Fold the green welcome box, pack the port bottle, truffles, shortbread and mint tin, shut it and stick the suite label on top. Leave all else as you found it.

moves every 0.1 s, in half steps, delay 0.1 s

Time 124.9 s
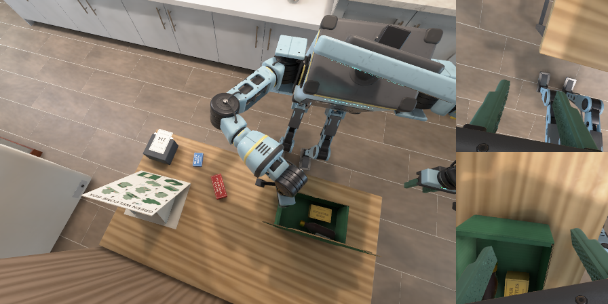C570 R529708281500600499498501600086e484654341 L655703283500600500404500529051e727658309

R385502510500554500496
R383506506500554500500
R382510503500556500500
R384514502502562501500
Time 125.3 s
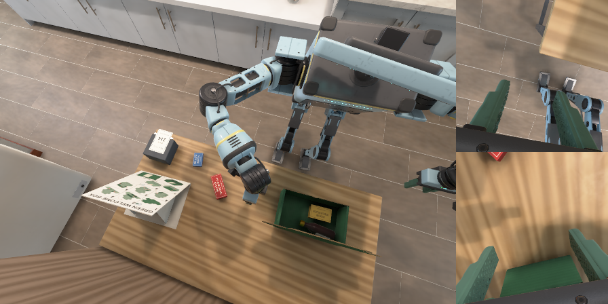C570 R504709283501600500539500592082e474655353 L655703283500600500404500529051e727659309

R386518498502566501500
R395524495499570502500e488506518
R410532495499574502500
R432542501499570502500
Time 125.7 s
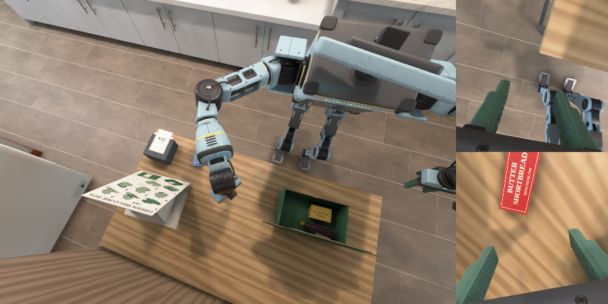C570 R482713283501600500575500566082e470658359 L655703283500600500404500529051e727658309

R460550507500558500500
R482532505500532500500
R493510503499510502500
R500500500
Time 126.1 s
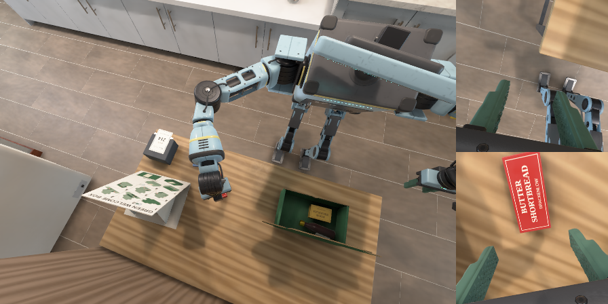C570 R472721284501600500596500529082e469662361 L655703283500600500404500529051e727658309

hold
hold
hold
R498528525500502500500
R494558549500506500500
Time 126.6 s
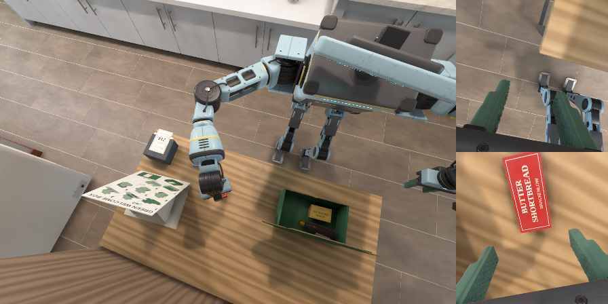C570 R472721284500600500596500529082e468662361 L655703283500600500404500529051e727658309

R494576544501506498500
R497578522501502498494
R500564507
R499542502
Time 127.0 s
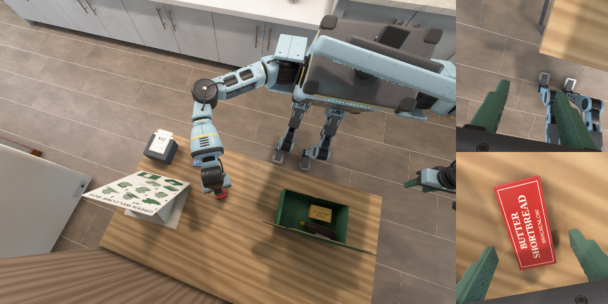C570 R471736292500600500597500526076e465668367 L655703283500600500404500529051e727658309

R500520500
hold
hold
R500498500500500500460
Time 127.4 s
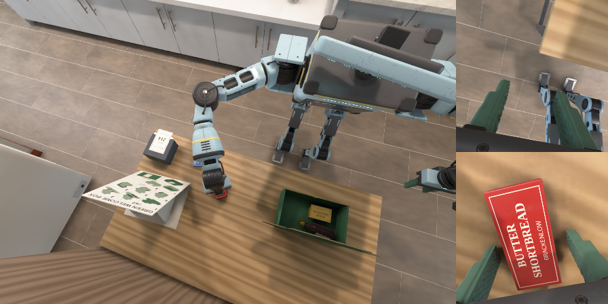C570 R471742292500600500597500526076e465670367 L655703283500600500404500529051e727658309

R500498500500500500460e500494500
R500500500500500500460e501490498
R501500498500500500460e501496498
R500500500500500500490
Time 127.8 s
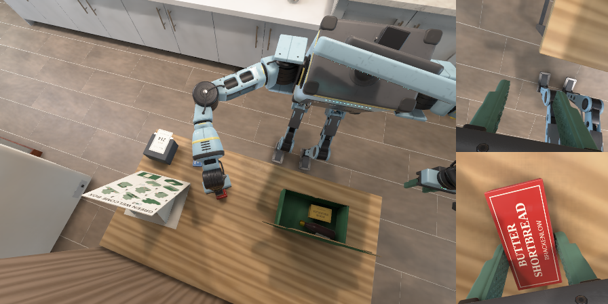C570 R471742292500600500597500526050e465669367 L655703283500600500404500529051e727658309

R500500500500500500490
R500500500499500502490
hold
hold
